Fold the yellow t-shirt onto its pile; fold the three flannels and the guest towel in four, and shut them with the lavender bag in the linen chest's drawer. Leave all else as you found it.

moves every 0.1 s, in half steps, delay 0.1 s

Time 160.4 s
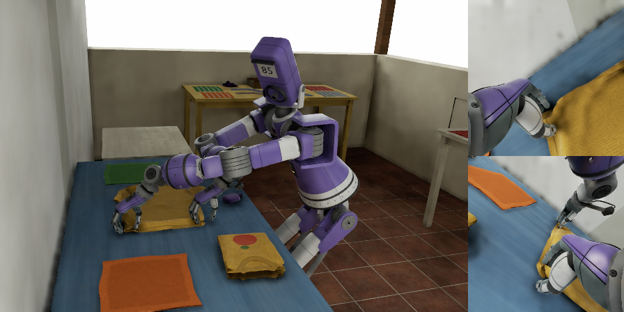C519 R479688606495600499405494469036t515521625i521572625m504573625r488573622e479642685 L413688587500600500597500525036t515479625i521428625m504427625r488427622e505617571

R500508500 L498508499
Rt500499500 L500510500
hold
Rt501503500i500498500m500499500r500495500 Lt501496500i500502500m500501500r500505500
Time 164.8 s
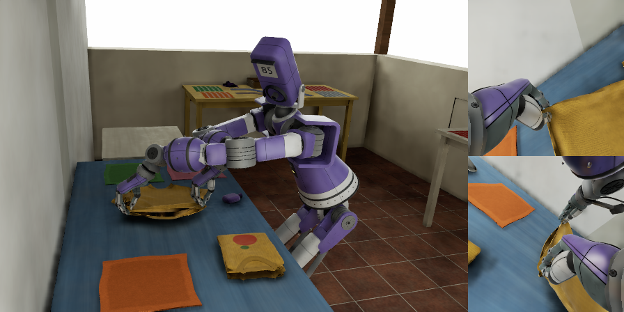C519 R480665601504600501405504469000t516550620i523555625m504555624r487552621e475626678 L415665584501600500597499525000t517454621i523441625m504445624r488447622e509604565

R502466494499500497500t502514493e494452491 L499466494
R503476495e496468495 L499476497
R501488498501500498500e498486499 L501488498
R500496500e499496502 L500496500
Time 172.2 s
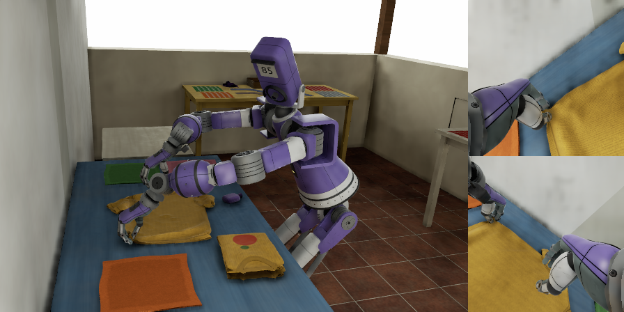C519 R427663629500600500404500471036t515522624i521572625m504573625r487573621e470620710 L421686566499600500597501525000t517455621i521441626m504446624r488449622e515616558

R411514511e499500483
R415518508498502503500e499504476
R418520503e499504468
R424524502499502502500
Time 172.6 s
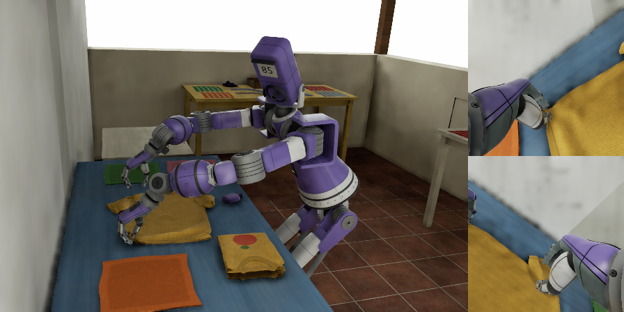C519 R408667631498600499404498473036t515522624i521572625m504573625r487573621e470620705 L421686566500600500597501525000t517455621i521441626m504446624r488449622e515616558

R428526500501502503500
R436528498
R447536496
R457542496
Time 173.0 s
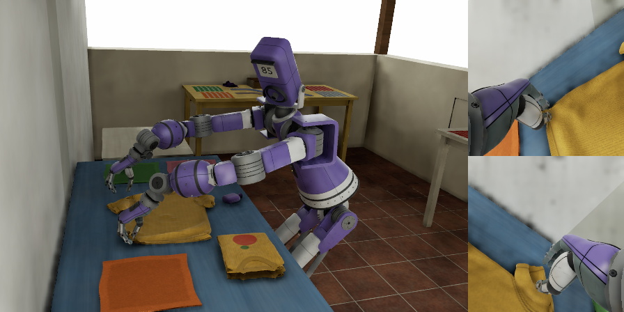C519 R394673632497600499403497474036t515522624i521572625m504573625r487573621e470622694 L421686566499600500597501525000t517455621i521441626m504446624r488449622e515616558

R472542496499500502500
R482536495
R491522496
hold
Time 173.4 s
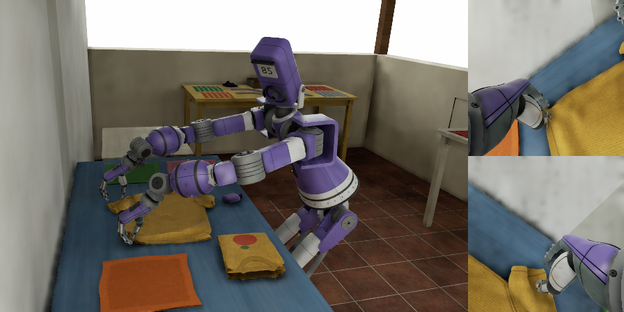C519 R389680631497600499403497474036t515522624i521572625m504573625r487573621e473624685 L421686566500600500597501525000t517455621i521441626m504446624r488449622e515616558

hold
hold
R499512502
R498522503
R496526502
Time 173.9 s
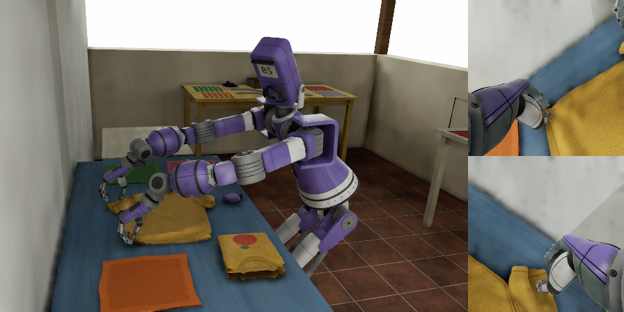C519 R389682631497600499403497474036t515522624i521572625m504573625r487573621e473626685 L421686566499600500597501525000t517455621i521441626m504446624r488449622e515616558

R496524502
R498516503
hold
hold
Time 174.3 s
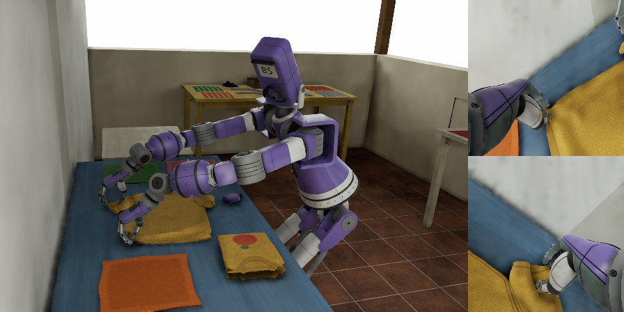C519 R389685632497600499403497474036t515522624i521572625m504573625r487573621e474627683 L421686566500600500597501525000t517455621i521441626m504446624r488449622e515616558

hold
R500504500
R500506500
R501508498
R500508500
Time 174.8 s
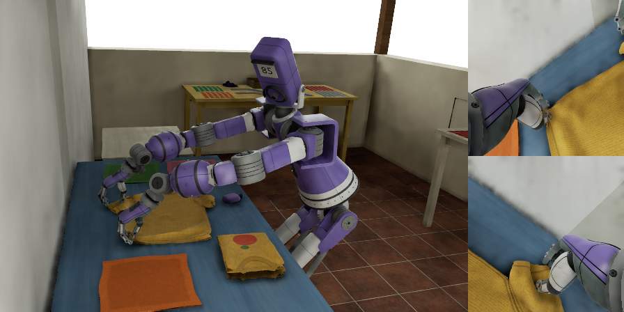C519 R389686632497600499403497474036t515522624i521572625m504573625r487573621e474627683 L421686566500600500597501525000t517455621i521441626m504446624r488449622e515616558

R500508500
R498508499
R498508499
R500508500
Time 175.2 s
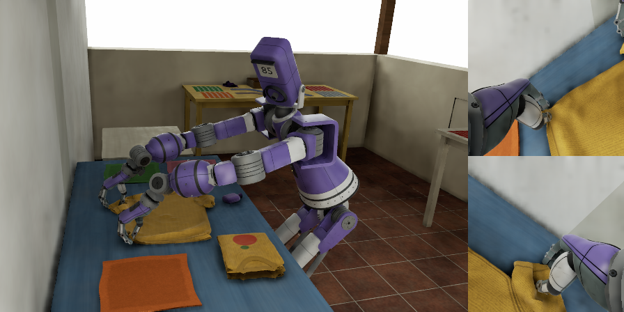C519 R389688632497600499404497474036t515521624i521572625m504573625r487573621e475627680 L421686566499600500597501525000t517455621i521441626m504446624r488449622e515616558

R500510500
hold
hold
Rt501503500i500498500m500498500r500498500
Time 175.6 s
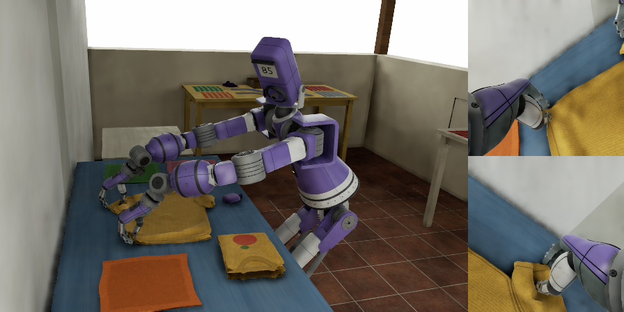C519 R389688632497600499403497474036t514521624i521572625m504573625r487573621e475627680 L421686566499600500597501525000t517455621i521441626m504446624r488449622e515616558

R502508501t501508499i500497499m500498499r500494500
Rt502517497i500492499m500495499
Rt503523494i500489497m500494498
R501508503t502519495i500490498m500494499r500498500
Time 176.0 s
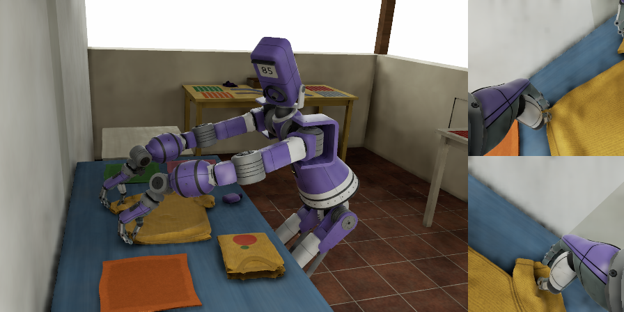C519 R389688632497600499403497474016t516536621i521564624m504568624r487567621e475628681 L421686566499600500597501525000t517455621i521441626m504446624r488449622e515616558

R502506501t501512496i500492498m500494499r500496500
R502504501m500495500r500495500
R502506501t500505499i500495499m500496500
R503506502500502500500i499494499m500497500r500497500
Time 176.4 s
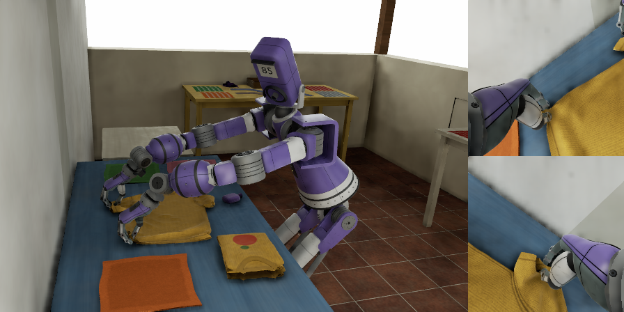C519 R389689632496600499404496474001t516544619i521560623m504561623r487563621e474628682 L421686566499600500597501525000t517455621i521441626m504446624r488449622e515616558

R503506502t501506498i499493499m500497500r500497500
R503508502t501507498i499492498m500497500r500497500
R503510502t501508497m500497500r500497500
R505510503i500491498m500497500r500497500
